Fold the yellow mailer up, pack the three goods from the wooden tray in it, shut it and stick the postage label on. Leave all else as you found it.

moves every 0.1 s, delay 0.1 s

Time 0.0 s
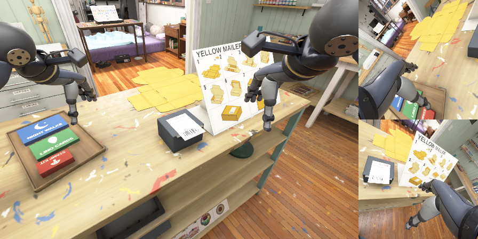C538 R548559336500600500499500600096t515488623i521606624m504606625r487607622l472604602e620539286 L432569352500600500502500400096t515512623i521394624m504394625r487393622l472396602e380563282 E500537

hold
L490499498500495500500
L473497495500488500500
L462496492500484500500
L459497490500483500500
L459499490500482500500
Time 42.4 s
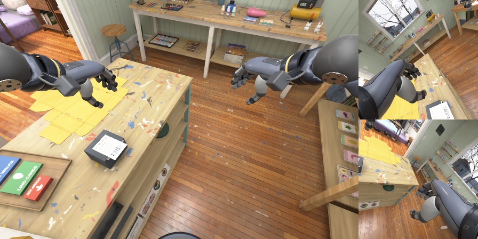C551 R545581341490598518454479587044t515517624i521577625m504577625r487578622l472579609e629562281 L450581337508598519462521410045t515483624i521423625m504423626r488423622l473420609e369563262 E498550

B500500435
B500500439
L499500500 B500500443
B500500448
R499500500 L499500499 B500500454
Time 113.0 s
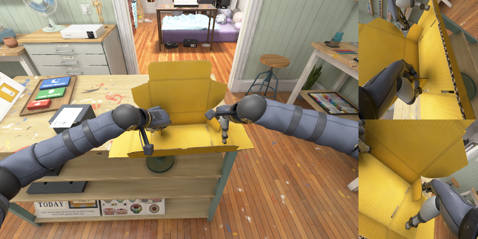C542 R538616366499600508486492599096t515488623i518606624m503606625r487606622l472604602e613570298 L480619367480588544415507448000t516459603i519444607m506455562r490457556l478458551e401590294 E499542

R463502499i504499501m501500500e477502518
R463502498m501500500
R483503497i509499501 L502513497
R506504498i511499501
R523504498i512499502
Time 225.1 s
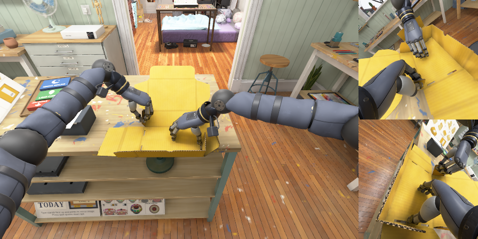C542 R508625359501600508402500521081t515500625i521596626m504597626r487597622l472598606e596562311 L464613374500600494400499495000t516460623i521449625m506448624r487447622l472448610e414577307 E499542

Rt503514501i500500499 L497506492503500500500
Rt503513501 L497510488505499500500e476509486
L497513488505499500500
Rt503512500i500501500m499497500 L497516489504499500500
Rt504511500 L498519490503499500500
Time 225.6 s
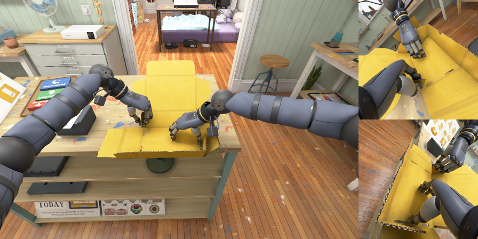C542 R508625359501600508402500521081t514500625i521596625m505597625r487597622l472598606e596562311 L464615370500600502400500496000t516460623i521449625m507448623r487449621l473449609e407580303 E499542

Rm498497501 L497521492503499500500
Rt504510501 L497522494503499500500
L496518498
Rt505509501 L496514501
Rt505508502
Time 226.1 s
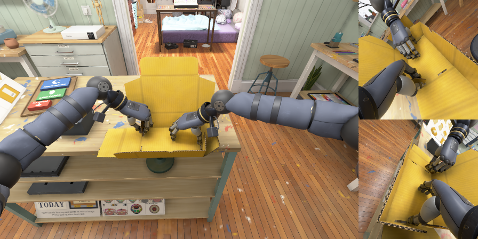C542 R507625359501600508402499521082t514500624i521596625m504597625r487597622l472598606e596562311 L465620366500599510400500496000t516460623i521448625m507448623r487449621l473450608e401585298 E499542

Li498524487m498509496r501505498
Rt506507501
hold
Rt506506501
Rt507506501
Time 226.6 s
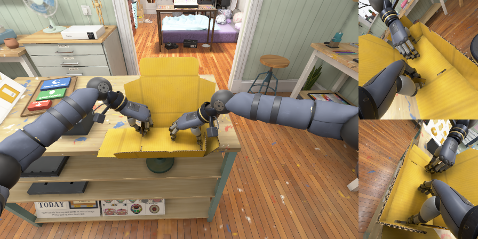C542 R507625359501600508402499521082t514499625i521596625m504596625r487597622l472598606e596562311 L465621366500599510400500496000t516459623i520448625m505448623r487449621l473450608e401585298 E499542

L496511504
Rt507505501 L496514503
L496517503
Rt507504500m499498500 L495518504t505463478i498525486m500508497
L495518504
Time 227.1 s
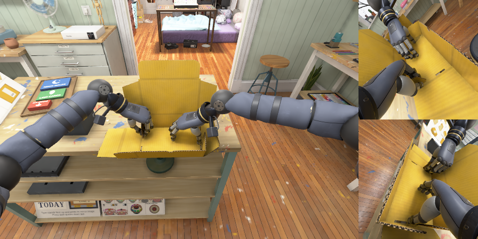C542 R507625359501600508402499521082t514499625i521596625m504596625r487597622l472598606e596562312 L465623365500600510400500496000t516459623i520448625m505448623r487449621l473450608e401586297 E499542

Rt508503500 L495519504t505462476i498523488m500510495l500501500
Rt508503501m500498501 L495522504
Rt508502501 L495524504
Rt509502501i500500501 L494524504
Rt509501501 L494524504496498502500
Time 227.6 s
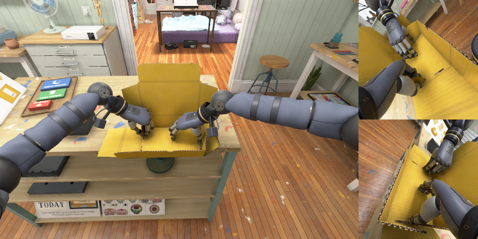C542 R507625359501600509402499521082t514499624i521597625m503596625r487597622l472598606e596562312 L465624366501599512400501497000t517459623i521447625m504448623r488449621l476450609e400587297 E499542

Rm500499500
Rt509500500
Rt510499500i500500499
Rm501499500
Rt510498500
R500506501t510496500i500502500m501502500r500502500l500501500
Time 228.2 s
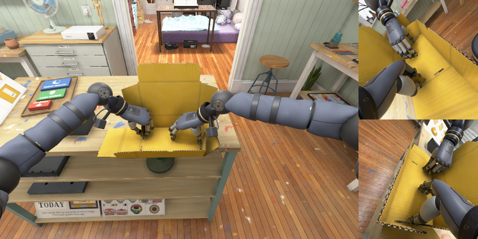C542 R507625359501600508402500521083t514499625i521597625m504596625r487597622l472598606e596562312 L465624366501599513400501496000t517459623i521447625m504448623r488449621l476450609e400587297 E499542

R497492500498502500500t510495500 L494523503
R494473501499503501500t505496500m501502501l500501500 L494523502
R493456502500505503500t496499500 L494523501
R495451500500508503500t492500500e508473495
R498451498501510503500t492501500e509469493 L495523501
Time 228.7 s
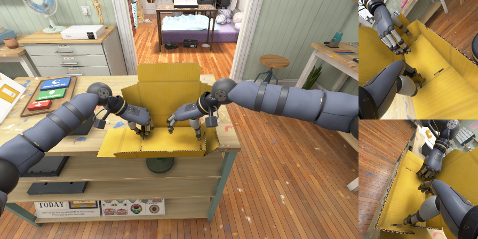C542 R505611357499600508404497527090t522494625i521599625m504599626r487599622l472598606e597557311 L465624365501599513400501496000t517459623i521447625m504448623r487449621l476450609e399587296 E499542

R503457497501512504500e514473489
R510469497501515505500e520482485
R516479497501517506500e523486482
R518485497501517506500
R519488497501517506500
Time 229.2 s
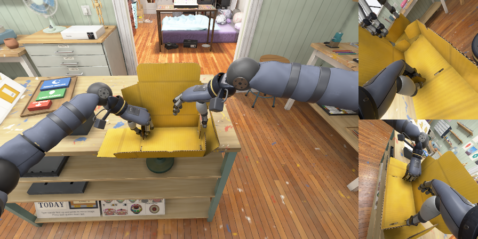C542 R510592354493599512415488551089t515495625i521599625m504599626r487599622l472598606e605545305 L465624365500599513400501496000t516459623i521447625m504448623r487449621l476450609e399587296 E499542

R519490497502517505500
R519493497502517505500
R520496497502517505500
R521501497502518505500
R522506497503518504500
